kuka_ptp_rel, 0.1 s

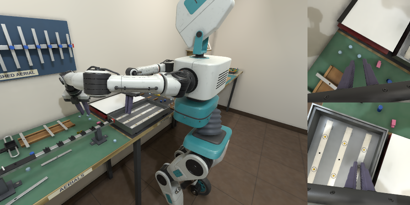R joints 85 -15 -90 62 -90 78 -23, 421 199 838, -3 20 -98, 99 17 0, 10. L joints 106 64 -116 74 -64 65 -47, 558 416 871, 24 -29 -93, -77 -64 0, 26. Torso joints 299. Base. Camera -232 754 1306, 56 -71 -42, -78 -63 3

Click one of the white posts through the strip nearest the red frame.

R: PTP_REL {A1 -0.10, A2 -0.06, A3 -0.12, A4 -0.08, A5 -0.08, A6 -0.08, A7 0.49}
R: GRIP(24.2)
L: PTP_REL {A1 -0.05, A2 -0.02, A3 0.00, A4 -0.05, A5 0.03, A6 -0.03, A7 -0.04}
